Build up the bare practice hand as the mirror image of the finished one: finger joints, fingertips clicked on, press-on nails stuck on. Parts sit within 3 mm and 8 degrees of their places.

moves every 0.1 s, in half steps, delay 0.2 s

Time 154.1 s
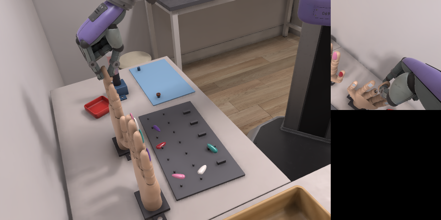C538 R466576382501600500410501457000t516541620i516563622m507532571r492529564l483531557e510529410

R504520503
R500516502
R500516502
R502522500
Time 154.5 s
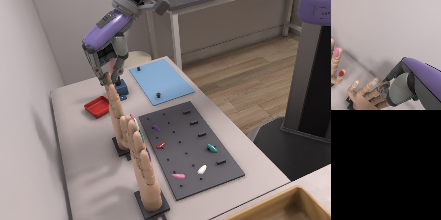C538 R466580382494600496410493457000t516541620i516563622m507532571r492529564l483531557e514534412

R502528500
R500530500t501512495i502485496m500500499r499500498
R500526500
R498526500
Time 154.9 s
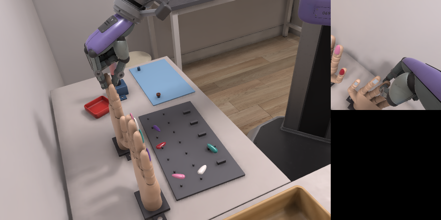C538 R467582382494600495410492457000t516542620i516564622m507532571r492529564l483531557e514537412

hold
hold
R496512499
R496500499
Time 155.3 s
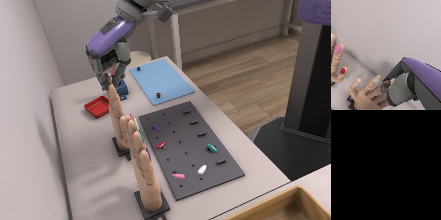C538 R467583382493600495410492457000t515544619i515565622m508532570r492528564l483531557e515538412

R496494499
R498492500t502509497i502488498r500500499
Rt500504498i500497499
Rt500501499i500502500r499500500
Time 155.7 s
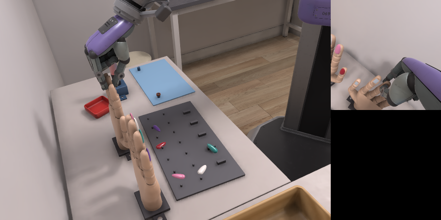C538 R467582382494600496410493457000t515542620i516564622m508532570r492528564l483531557e514537412

Rr499500500
Rt500501499i500502500r500500499
Rt500501499i500502500r500500499
Rt500500499i500503500
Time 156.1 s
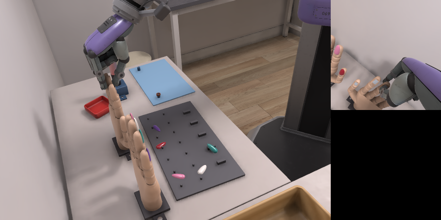C538 R466582382494600496410493457000t515540620i516565623m508532570r492528564l483531557e514536412

Ri500502500
Rt500500499i500500499
Ri500498499
hold
Ri500498500
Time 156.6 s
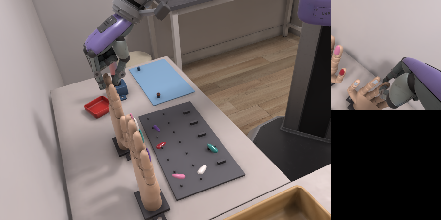C538 R466582382494600496410493457000t515539620i516567622m508532570r492528564l483531557e514536412

Ri500498500
Ri500498500
Ri500498500
hold
Ri500498500
hold
Ri500497500
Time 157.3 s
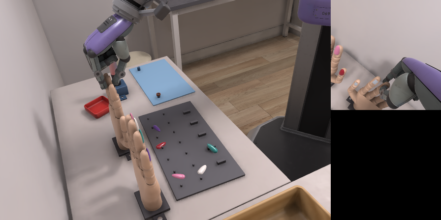C538 R466582382494600496410493457000t515539619i516564622m508532570r492528564l483531557e514536412

R502498502
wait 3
Rt500501500i500497499
hold
hold
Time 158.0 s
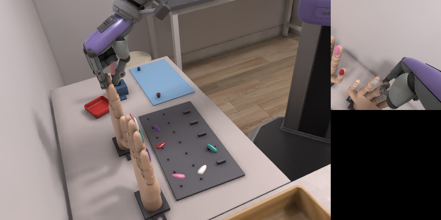C538 R466582382494600496410493457000t515539619i516564622m508532570r492528564l483531557e514536412

hold
R500498502500508500500i500496500
R500498502502516500500t500497502i499503501m499504517r499503513l500501514
R500498502502520500500t501504499i501497499m499503514r500502511l500501512
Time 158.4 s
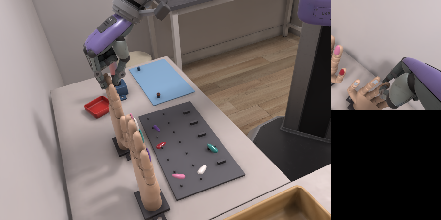C538 R466582382494600496410493458000t515539619i516563622m508532570r492528564l483531557e514536412

R498498502500520500500t502510497i502491498m499502506r500501504l501500506
Rt501507497i501491498m500499496r500499496l501500496
R500498500500504500500t501509497r500499496l501499496
Rt501512496i501491498m500499496r500499496l501500496
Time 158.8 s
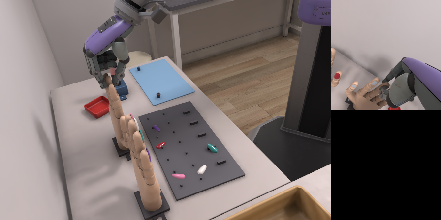C538 R466582382494600497405493470000t515539620i516562622m507535582r492530574l483531566e515536409

Rt502513496i502490498m500499496r500499496l501500496
Rt502515495i502487497m500499496r500499496
R500498502t503515494i502486496m500499496r500499496l501500497
Rt503518493i502484495m500499496r500500496l500500498
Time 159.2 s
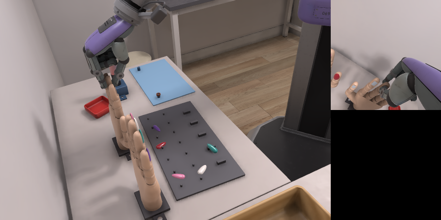C538 R466582382494600497405494471000t515540621i516562622m507533576r492529569l483531560e515536409

Rm500500496
Rr500500497l500500499
Rm500500498
hold
R500500502500496500500
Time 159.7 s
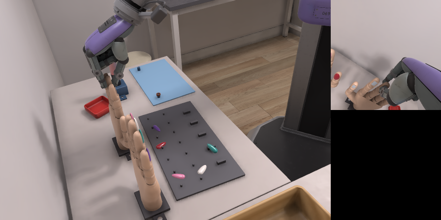C538 R466582382494600497405494470000t515540621i516562622m507533571r492528565l483531557e515536409

R500498502500486500500
R500498502500478500500
R498500502500476500500
R498500502500476500500
R500500500500476500500
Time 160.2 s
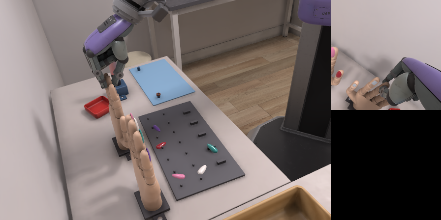C538 R466582382495600497408494463000t516541621i516562622m507532570r492528565l483531557e514536411

R500502500500480500500
R500504500
hold
R500500500
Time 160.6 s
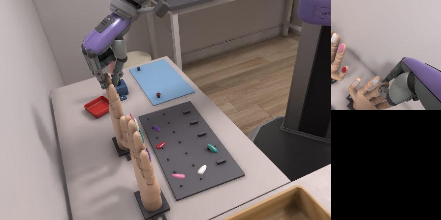C538 R466582382495600496415494448000t517541621i516562622m507532570r492528565l483531557e512536414

Rt500509496i501492498
Rt500499500i500499500r500500501
Ri500501500r500500501
Rr500500499
R500500500t500499500i500501500r500500499
Ri500501500
Rt500496499i500504500
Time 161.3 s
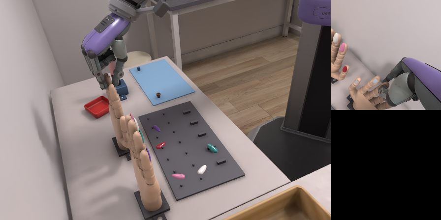C538 R466582382495600496415494447000t517539622i516563622m507532570r492528566l483531557e512536414

Ri500503500
Rt500497500i500501500
Rt499495501i499501501m500501507r500500503l500500505
Rt499493501i500502501r499502507
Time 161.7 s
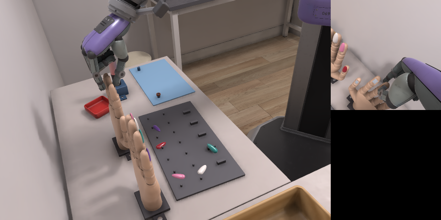C538 R466582382495600496415494447000t517535621i516566622m507532570r492528565l483531557e511536414

Rt499494501m500503511r499502507l499501509
Rt499496500i500501500m500502508r499501505l500501505
Rt499498500i499500500m499502505r500501503
Rm499502505r500501503l500501502
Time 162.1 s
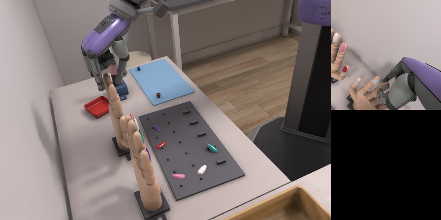C538 R466582382495600496415494447007t516529622i516568623m507534579r491530572l482531563e511536414

Rr500501503l500500502
Rt500495501i500505500l500500502
Rt499485503i499517500m500500502l500500503
Rt499472502i500528498r500500501l500500503
Rt500469499i501529495r500501501l500501502
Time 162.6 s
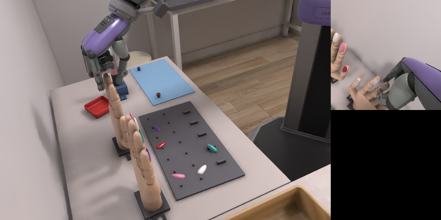C538 R466582382495600496415494447011t515527622i515569623m506536586r491531576l482532566e512536414

Rt500476498r500501501l500501502
Rl500501502
Rt500495499i500503499
hold
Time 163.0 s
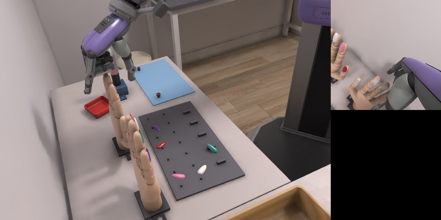C538 R466582382495600496415494447058t515495623i515600620m506536587r491531578l482532569e512536414

R502494502t500501499i500498500
R502482502t500505500i500495502
R501466504t500508500i500492502
R508456511498498498500t500510500i499491503
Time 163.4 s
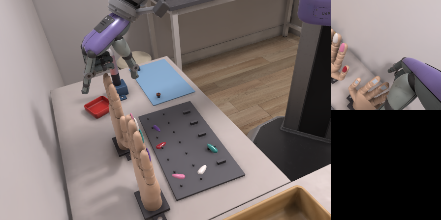C538 R466581382495600496415494447063t515491622i515602619m506536587r491532578l482532570e512536414

R515452524497498495500t500510499
R526468544497498493500t500510493i500493497
R534488560495498491500t500511488i500491491
R537520574496496489500t501509487i501490486
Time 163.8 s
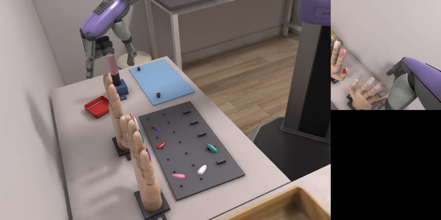C538 R468573385497600495416495447046t515503622i515592622m506536587r491532578l482532570e512529417

R537548578496496489500t501510490i501490486
R528576573496496487500t502510493i502490491
R519594560494496487500t501510495i501489496
R512608538494496487500t501510497i501490499
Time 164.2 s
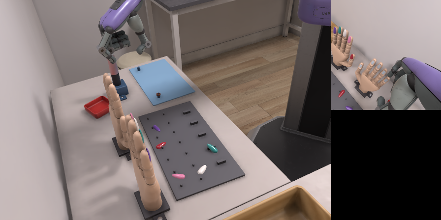C538 R475579400504600492417499445027t516516608i516579607m506536587r491532578l482532570e516531430

R509612520496496487500t500511499i501490500
R508612501496496487500i501495500
R510610487494496489500t500501500i501495499
R516600476496496489500
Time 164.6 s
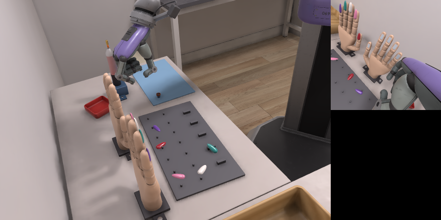C538 R478601406514598488419504442008t517528604i518567605m506536587r491532578l482532570e515549440

R518584472495496491500t500499500
R516562476497498493500t500502500
R513540484499498496500t500504500
R507518491t500502499i500497499m500500499r500499499
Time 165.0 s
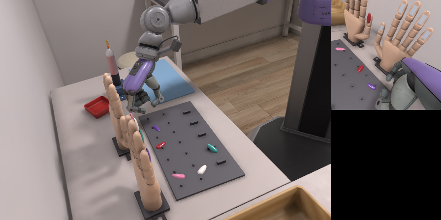C538 R481621401521597485421508440006t517529604i518564605m506536587r491532578l482532570e513566438

Ri500499500m500501500
R502498500t500501499i500498499
Rt501500500i500501500
hold
R505504495498502500500t500500501i500501501
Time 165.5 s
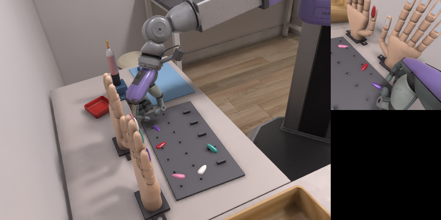C538 R482625400523596485421509439002t517532603i518562604m506537587r491531578l482532570e514571436

R510512487
R513518484500504500500
R510520485500504500500
R507518493500504500500
R502516498
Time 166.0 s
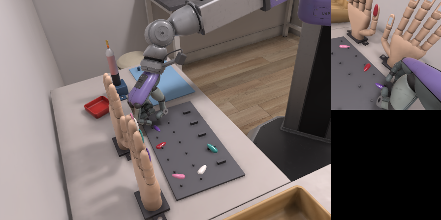C538 R484627398523596484420509440003t518532604i518563605m506537587r491531578l482532570e515573435

R502514500
R502512500
R502508502
Ri499501501
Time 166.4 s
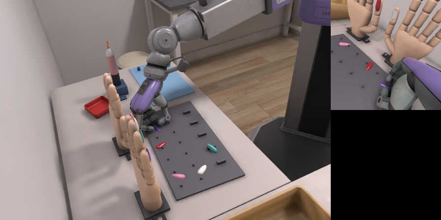C538 R484631396522596484419509442003t517532604i519563604m506537587r491531578l482532570e516576434

Rt500502500i499500502
Rt500505500i500497501
R502504502500500498500
Rt500504500i500497501
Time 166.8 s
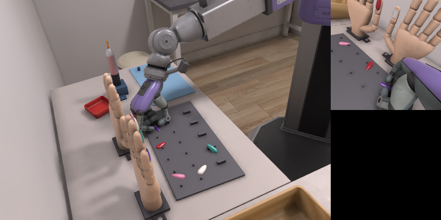C538 R484631396522596484419509442002t517533604i519562603m506537587r491531578l482532570e516576434

R500504500i500497500
Rt500502500i501496500
Rt500499500i500500501
Rt500501499i500498499m500499499r500500499l501500500
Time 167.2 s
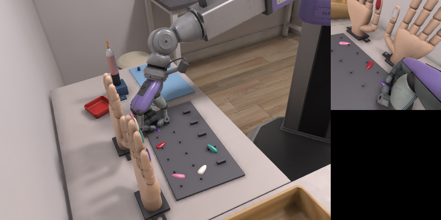C538 R484631397523596484419509442000t518537604i519557603m506537587r491531578l482532570e516577434

Rt500503498i500497498m500498496r500499496l501499496
Rt500504498i500496498
Rt500505498i501495498m500498496r500499496l502499496
Rm500498496r500499496l502500496
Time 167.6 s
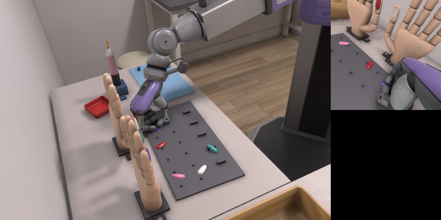C538 R484631396523596484419509442000t518537603i519557603m506536586r491531577l482532569e516577434

Rm500498496r500499496l501500496
Rm500499496r500499496l501499496
Rm501499496r500499496l500499496
Rm501499496r500499496l500500496
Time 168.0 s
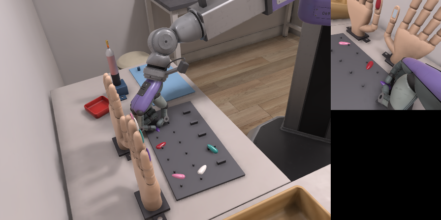C538 R484631397523596484419509442000t518537603i519557603m506534580r492530573l484531563e516577434

Rm500499496r500499496l500500497
Rm500499496r500499496
Rt500504498m500499496r500500496l500500499
Rt500503498i501496498m500500497
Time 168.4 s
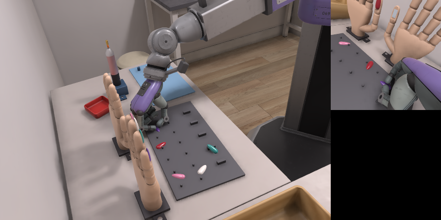C538 R484631397523596484419509442000t518538603i519557603m507532575r492528568l483531558e516577434

Rt500502499r500501498l500500501
R502500500i500497499m500501501r500501499l501500502
R502498500m500501502r500501500l501500503
R500496500m500501503r500501501l501500504
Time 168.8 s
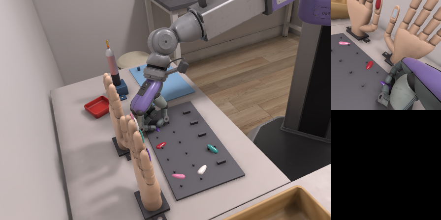C538 R484631397523596484419509442000t518538603i520557603m507532572r492528566l483531557e516577434

R500494500m500501503l500500504
R500490500t499501499m500500503r499500501
R502488500m500500503r499500501l500501503
R502484502
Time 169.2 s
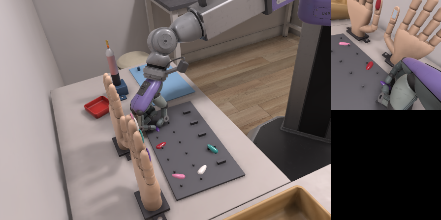C538 R484631396523596484419509442000t518537604i519557603m507533575r492529568l483531560e516576434

R502486502t500502499i500498499l501500503
Rm500501501
Rt500502500
R500498500t500502500i500499500r500500499
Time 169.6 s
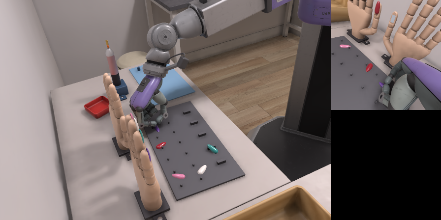C538 R484628397523596484419509442000t517539603i520554602m507533577r492530570l483531562e516574434

hold
hold
Ri500498499
hold
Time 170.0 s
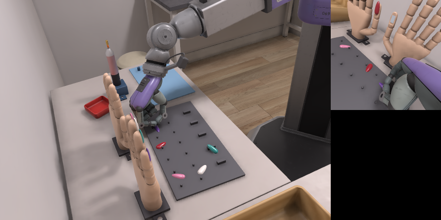C538 R484628397523596484419509442000t517540603i520553602m507534578r492530571l483530563e516574434

Rt500502499
Rt500501500r500500499l500501501
Rt500499501i499503501m499501503r500500501l500500502
Rt500494501i499508502m499501506r500501503l500500504
Rt500492501i499510503l500500505
R502496502i499508502m500501505r500501503l500500504
R499488504m500501503r500501503l500501502
R495480507m500501503r499501503l500501502
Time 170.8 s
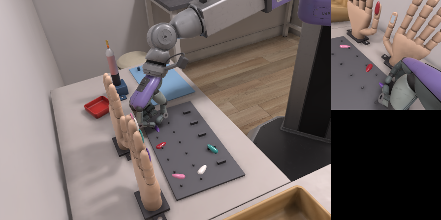C538 R484628397523596484419509442000t517536604i519559604m506535583r492530574l482530566e516574434

R490482515m500501502l500501502
R487488518l500501502
R492494513r500500501l500501502
hold
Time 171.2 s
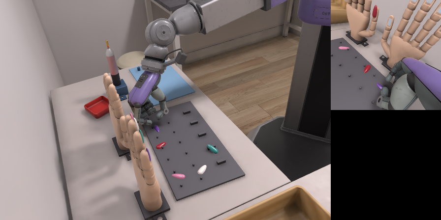C538 R483625398523596484419509442002t517533604i518563605m506536586r491531577l482531568e515571435

hold
R506492499506502503500t500499500
R514486498512506504500t500496500i499504500
R527478496518512505500t500492501i499507500
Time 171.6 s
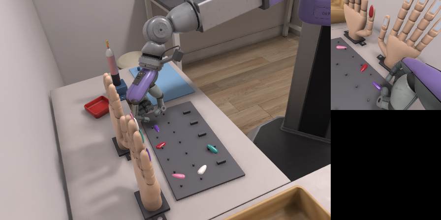C538 R482625400523596484419509442003t517532604i518564605m506536587r491532578l482532570e514571436

R535474497523516506500t499490501i498510500
R541472496527518506500t499490502i499511500
R541476496527518506500t498489503i498511503
R533484495521514505500t498489506i498511508
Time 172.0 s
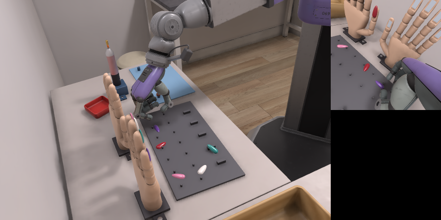C538 R487621399519598493415513449013t517525605i517570605m506536587r491532579l482532570e521566431

R523490497514510502500t499488511i499511512
R512496500508504501500t500490513i500506513
hold
Rt500497504i500503504
